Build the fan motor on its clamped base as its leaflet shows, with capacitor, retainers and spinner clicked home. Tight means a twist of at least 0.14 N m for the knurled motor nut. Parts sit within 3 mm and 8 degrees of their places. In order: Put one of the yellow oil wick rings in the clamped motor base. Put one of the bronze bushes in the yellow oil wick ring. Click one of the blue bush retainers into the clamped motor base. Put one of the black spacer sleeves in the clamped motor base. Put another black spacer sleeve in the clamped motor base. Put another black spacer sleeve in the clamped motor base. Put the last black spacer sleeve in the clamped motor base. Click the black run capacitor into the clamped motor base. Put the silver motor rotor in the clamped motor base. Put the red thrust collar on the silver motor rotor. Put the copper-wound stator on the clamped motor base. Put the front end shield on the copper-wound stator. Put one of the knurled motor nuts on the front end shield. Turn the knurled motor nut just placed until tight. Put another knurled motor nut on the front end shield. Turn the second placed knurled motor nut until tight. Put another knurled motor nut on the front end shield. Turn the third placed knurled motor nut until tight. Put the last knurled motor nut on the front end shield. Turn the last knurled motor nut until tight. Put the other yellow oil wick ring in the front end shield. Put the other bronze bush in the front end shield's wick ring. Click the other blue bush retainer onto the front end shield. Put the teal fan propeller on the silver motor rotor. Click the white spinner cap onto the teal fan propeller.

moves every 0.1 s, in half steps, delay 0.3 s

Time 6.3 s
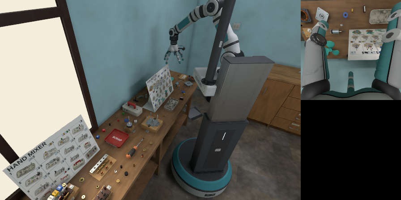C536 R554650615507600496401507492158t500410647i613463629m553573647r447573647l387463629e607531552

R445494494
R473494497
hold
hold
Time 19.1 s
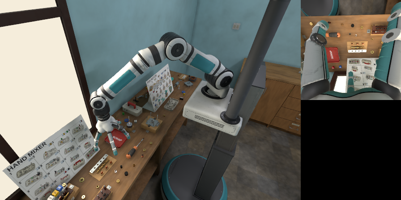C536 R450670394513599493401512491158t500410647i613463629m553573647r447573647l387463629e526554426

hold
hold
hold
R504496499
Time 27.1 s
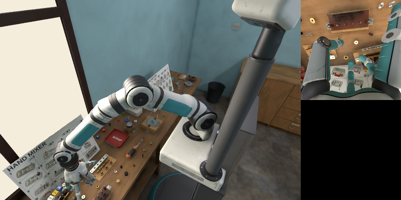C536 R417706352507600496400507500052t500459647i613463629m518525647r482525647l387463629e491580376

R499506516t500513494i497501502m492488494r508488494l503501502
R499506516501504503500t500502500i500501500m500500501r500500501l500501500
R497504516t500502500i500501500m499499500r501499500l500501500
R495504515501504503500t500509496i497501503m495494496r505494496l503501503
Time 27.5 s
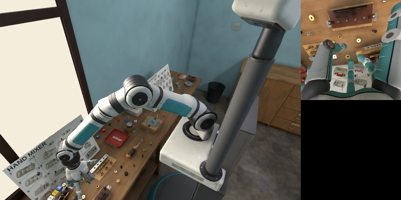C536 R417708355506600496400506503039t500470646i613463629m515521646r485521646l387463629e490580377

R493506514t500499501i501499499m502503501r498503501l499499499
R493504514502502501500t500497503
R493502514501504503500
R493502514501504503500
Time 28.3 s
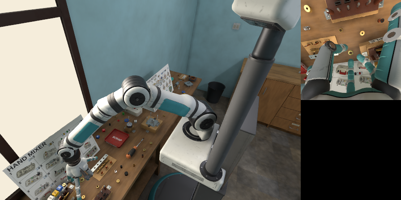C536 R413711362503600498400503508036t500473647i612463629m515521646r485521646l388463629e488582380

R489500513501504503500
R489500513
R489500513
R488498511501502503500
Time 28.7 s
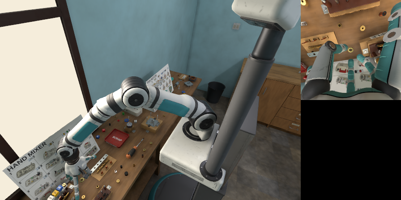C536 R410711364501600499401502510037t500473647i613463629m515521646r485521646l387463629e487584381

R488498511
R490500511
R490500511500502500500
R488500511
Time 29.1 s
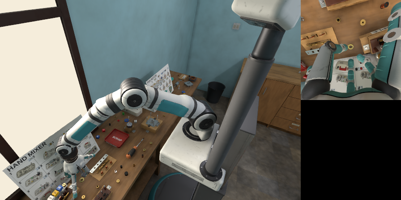C536 R406712367500600499401501512037t500473647i613463629m515521646r485521646l387463629e486586382

R488498511501502503500
R496498507
R501498503
hold
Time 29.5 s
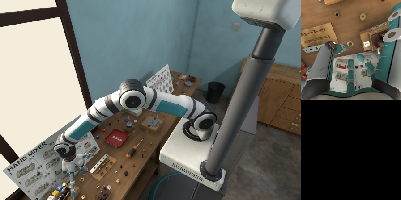C536 R403712369500600500401501513037t500473647i613463629m515521646r485521646l387463629e484588383

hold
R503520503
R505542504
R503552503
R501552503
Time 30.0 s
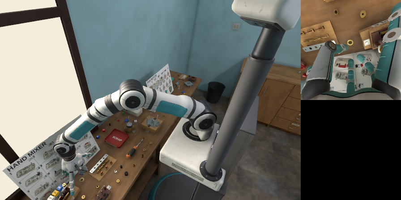C536 R403713370500600500401500513037t500473647i613463629m515521646r485521646l387463629e484589383

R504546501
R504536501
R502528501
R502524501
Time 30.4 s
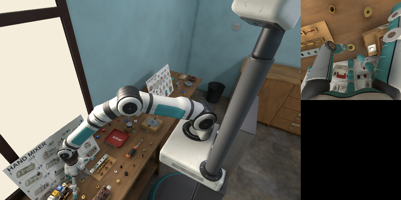C536 R403725371500600500401500513037t500473647i613463629m515521646r485521646l387463629e481596383

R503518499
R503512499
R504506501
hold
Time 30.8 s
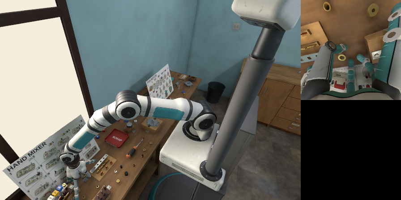C536 R403732371500600500401500513037t500473647i613463629m515521646r485521646l387463629e479601383

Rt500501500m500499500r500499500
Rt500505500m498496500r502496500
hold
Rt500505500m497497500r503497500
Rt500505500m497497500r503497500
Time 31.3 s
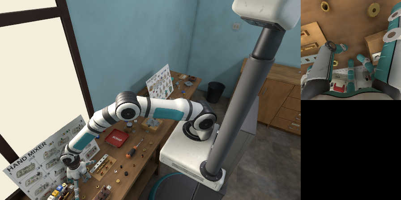C536 R403733370500600500401500513036t500474646i613463629m515521646r485521646l387463629e479602383

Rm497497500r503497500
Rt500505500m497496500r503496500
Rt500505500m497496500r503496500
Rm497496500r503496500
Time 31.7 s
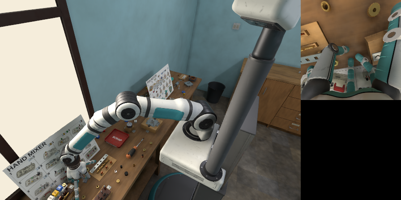C536 R403733370500600500401500513025t500480646i613463629m512517646r488517646l387463629e479602383

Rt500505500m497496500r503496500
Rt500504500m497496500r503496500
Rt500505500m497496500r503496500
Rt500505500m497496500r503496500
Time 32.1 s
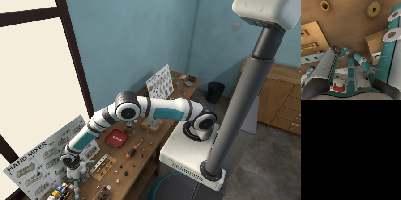C536 R403733370500600500401500513014t500486646i613463629m509512647r491512647l387463629e479602383

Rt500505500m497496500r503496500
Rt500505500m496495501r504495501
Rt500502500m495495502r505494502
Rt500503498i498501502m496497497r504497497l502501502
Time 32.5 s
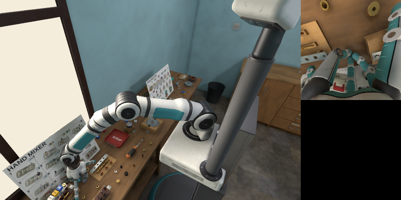C536 R402733370499600500401499513004t500492647i613463629m507508647r493508647l387463629e479602383

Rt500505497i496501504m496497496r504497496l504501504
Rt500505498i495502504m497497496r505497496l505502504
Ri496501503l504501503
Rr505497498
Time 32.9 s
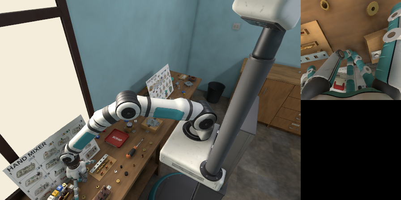C536 R402732370499600500401499513000t500493647i612464630m505505649r493505649l388464630e479602383

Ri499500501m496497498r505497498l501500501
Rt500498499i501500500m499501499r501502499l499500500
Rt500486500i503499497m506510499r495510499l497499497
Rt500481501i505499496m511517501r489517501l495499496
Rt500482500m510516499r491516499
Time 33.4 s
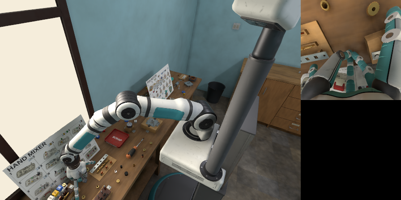C536 R403732370499600500401499513000t500494647i607465634m506506649r493506649l393465634e479602383

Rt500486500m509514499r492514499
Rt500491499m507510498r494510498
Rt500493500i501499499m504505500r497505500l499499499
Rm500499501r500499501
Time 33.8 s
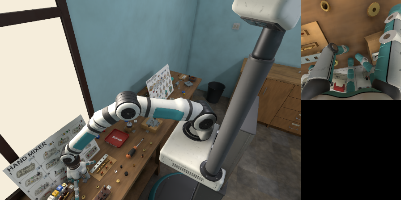C536 R403733370499600500401499513031t500477646i611464631m514519647r486519647l389464631e479602383

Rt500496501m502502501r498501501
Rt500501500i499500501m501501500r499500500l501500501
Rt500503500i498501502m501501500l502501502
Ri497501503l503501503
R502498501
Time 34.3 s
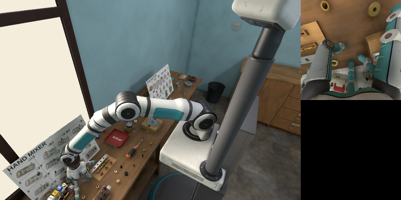C536 R403733370500600500401500513045t500469646i612463630m518525646r482525646l388463630e479602383

R502486501
R502472501t500501500
R502460501i499500501l501500501
R502454501m500499500r501500500
R504444499t500501501i503499497m499498501r501499501l497499497
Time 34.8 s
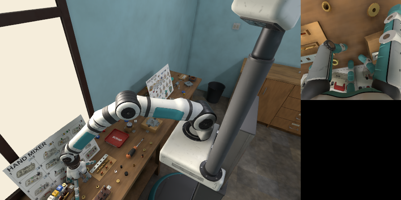C536 R403731370500600500401500513044t500472646i610464632m518525646r482525646l390464632e479602383

R502434501i504499496m498497501r502497501l496499496
R502440501t500501500m499500500r500499500
R502454501t500502499i501500499m498498499r501498499l499500499
R504474501t500499500i503499497m499499500r501499500l497499497
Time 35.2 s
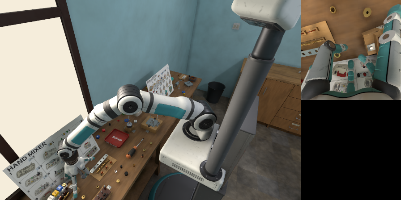C536 R403720370499600500401499513042t500473646i610464632m518524647r482525646l390464632e482594383

Rt500499500i503499497l497499497
R502498501
R502496501i504499496l496499496
R511486498500498500500
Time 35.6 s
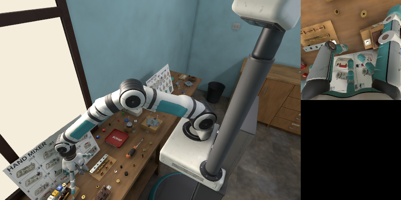C536 R403712371500600500401500513039t500474646i609464632m516523647r483523646l391464632e484588384

R521470495498496499500
R531448490499492497500
R541432485498488495500
R549416481496486494500
R555406481494482492500
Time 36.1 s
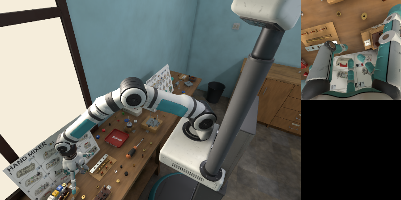C536 R405709370500600500401500512039t500473646i610464632m516522647r484522647l390464632e486585384

R556408479494482492500
R551418482496484492500
R541434485498488495500
R529450489498492495500
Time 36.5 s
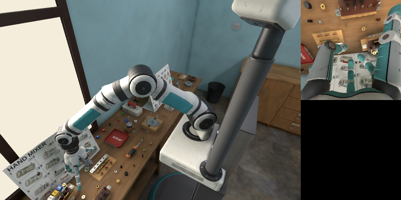C536 R415692366504600497400504500039t500473646i610464632m516522647r484522647l390464632e495571383

R519470494
hold
hold
hold
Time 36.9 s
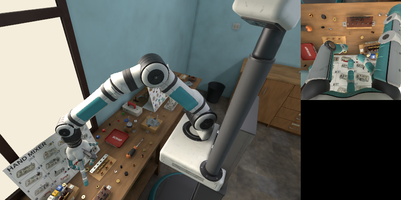C536 R424677362508600495401508491039t500473646i610464632m516522647r484522647l390464632e504562384

hold
R495514509500504500500t500497500m501502500r499502500
R483532519501508498500t500494500m503505500r497505500
R473552529500514494500t500492500m505507500r495507500
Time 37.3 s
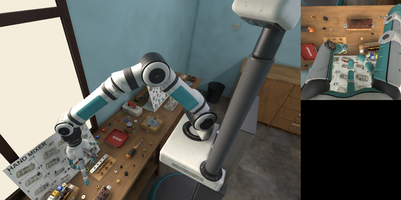C536 R425676362509599495401509491039t500473646i610464632m516522647r484522647l390464632e505561384

R464568536501522492500
R460582543503528491500
R457586546506532489500
R459582545506530489500
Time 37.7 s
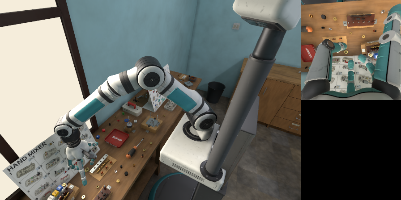C536 R421683365511599495401511497049t500467646i610464632m519526647r481526647l390464632e499567385

R463574540505524491500
R472556531504516495500
R482538521501510498500
R492518510
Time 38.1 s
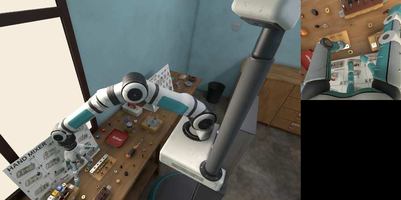C536 R411702375519598495404520520056t500464646i610464632m521529647r479529647l390464632e485585388

hold
hold
hold
R510516497499504502500t500496501m502502500r498503500
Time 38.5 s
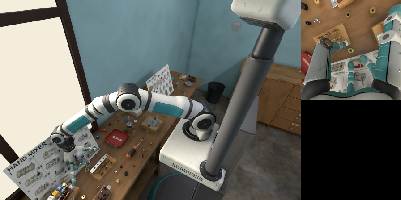C536 R406712380522597494407523528056t500464646i610464632m521529647r479529647l390464632e480597390

R515534494499508502500t500493501m504505500r496505500
R518544491499508502500t500493500m504505500r496505500
R517542493499506502500
R515538494
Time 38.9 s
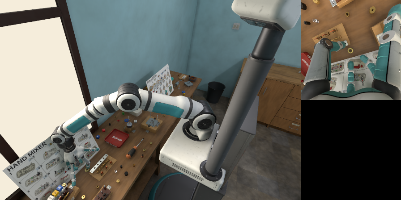C536 R407713380521598493407522529057t500464646i610464632m521530647r479530647l390464632e480597390

R511532498
R509526499
R507520498
R505516498
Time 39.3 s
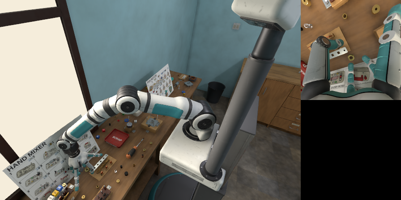C536 R410723378520598492408522533070t500457647i610464632m525535647r475535647l390464632e479600390

R504512499
R506504496496490499500
R509498493494480498500
R510496491493476496500
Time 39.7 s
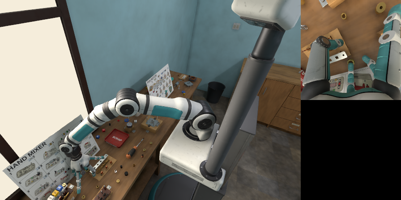C536 R411729377520598492408522533070t500457647i610464632m525535647r475535647l390464632e478603389

R510494491493474496500
R509494493492474497500
R507494492492476497500
R507496492492476497500
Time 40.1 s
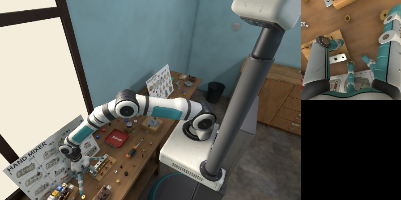C536 R412729376523597492405524521070t500457647i610464632m525535647r475535647l390464632e478605389

R509496493492474497500
R506494494491476497500
R506494494491476497500
R506496494491476497500
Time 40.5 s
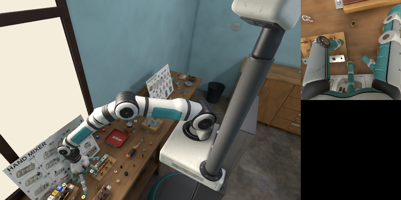C536 R414729374527596491404527500070t500457647i610464632m525535647r475535647l390464632e477606388

R506498494491476497500
R504496495491476497500
R504494493491476497500
R504496493492478497500
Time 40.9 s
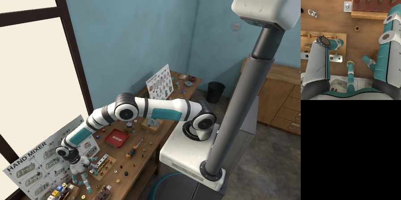C536 R415728372531594490406529480070t500457647i610464632m525535647r475535647l390464632e477608387

R504496493494482498500
R504488495
R503478499498498499500
R504464501
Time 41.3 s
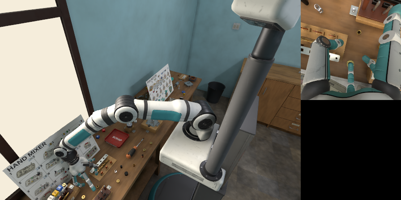C536 R415728371535593490412529461070t500457647i610464632m525535647r475535647l390464632e476611387

R504454501
R503448499
R503450499
R502468501
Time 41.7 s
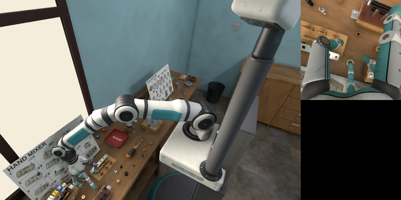C536 R415723370537592489414529457070t500457647i610464632m525535647r475535647l390464632e477608386

hold
hold
hold
R504482501
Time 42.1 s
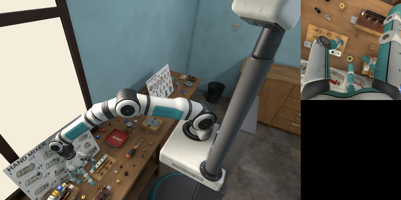C536 R415714370536593489414529457070t500457647i610464632m525535647r475535647l390464632e479602387

R502468501501500503500t500502500i503499497m498498500r501498500l497499497
R497462501504506512500t500505500m496495500r503495500
R492466504509512522500t500508500m495493500r505493500
R484480505515520535500t500510500m494491500r507492500
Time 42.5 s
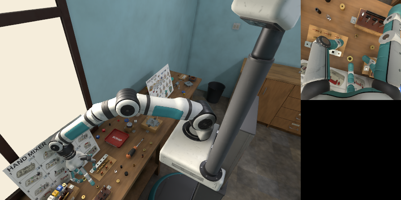C536 R415713370537592489414529457070t500457647i610464632m525535647r475535647l390464632e479601387

R477502507517524542500t500511500r507491500
R472518507513520536500t500505500m496495500r503495500
R474526508508514526500t500505500i502499498m497496500r503496500
R484516505504506514500t500502499i501499499m498497499r502498499l499499499
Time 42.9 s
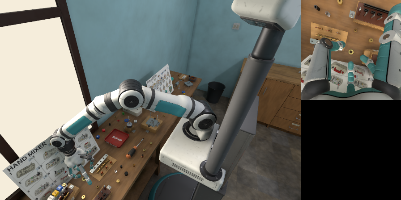C536 R412707371520598494407517467055t500465647i611464631m521528647r479529647l389464631e484588386

Rt500501500i502499498r501499500l498499498
Rt500501500l497499497
R504498499r500499500l498500498
hold
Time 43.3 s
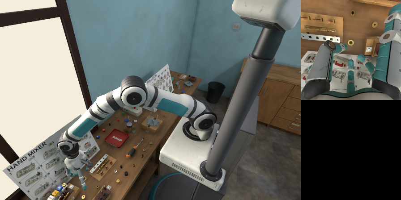C536 R406712372500600499402500478040t500472646i611464631m517523647r484523647l389464631e486585385

Rl498499498
R501498503l497499497
hold
Rl499500498
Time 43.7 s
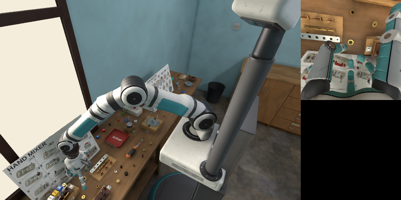C536 R406712372500600500402500478038t500473646i612463630m516522646r484522647l389464631e486585385

hold
Rl497499497
Rl496499496
R504510501l496499496
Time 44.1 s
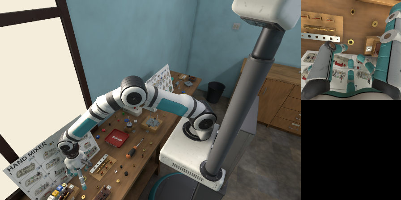C536 R406712372500600500402500478038t500473646i612463630m516522646r484522647l389464631e486585385

R502530501502502501500l497499497
R502546501l498499498
R503554499500500500500
R502552501l498499498
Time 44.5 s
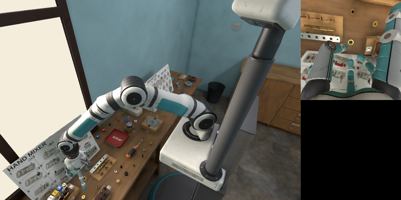C536 R406713372500600500402500478038t500473646i612463630m516522646r484522647l389464631e485586385

R504542501
R504532501
R502526501
R502520501
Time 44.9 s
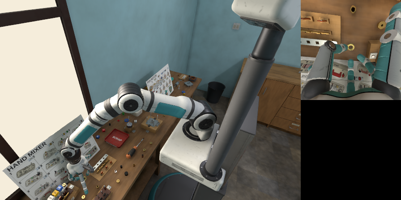C536 R406724372500600500402500479038t500473646i612463630m516522646r484522647l388464630e482594384

R502516501
R502508501
R504502499
hold
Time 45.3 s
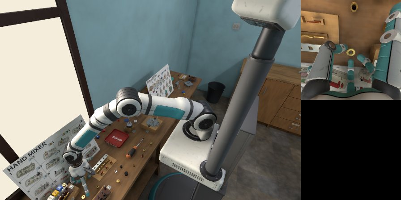C536 R406731372500600500402500479038t500473646i612463630m516522646r484522647l387463629e480598384

R502498501
Rt500503500m498498500r502497500
Rt500504500m498497500r503496500
Rt500505500m498497500r503496500
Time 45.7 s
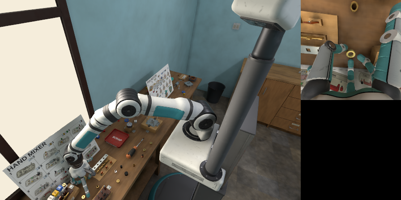C536 R406733372500600500402500479038t500473646i612463630m516522646r484522647l387463629e480599384

Rt500505500m497497500r503496500
Rt500504500m497497500r503496500
Rt500505500m497497500r503496500
Rt500505500m498496500r503496500
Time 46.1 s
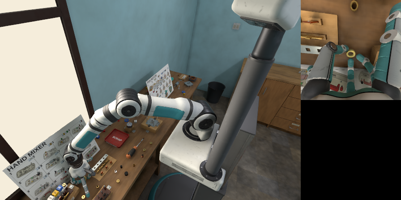C536 R406733372500600500402500479031t500477646i612463630m514519646r486519647l387463629e480600384

Rt500499500m498496500r501500500
Rt500502498m499499499r502498498
Rt500503498i499501501l502501502
Ri498501502l503501503
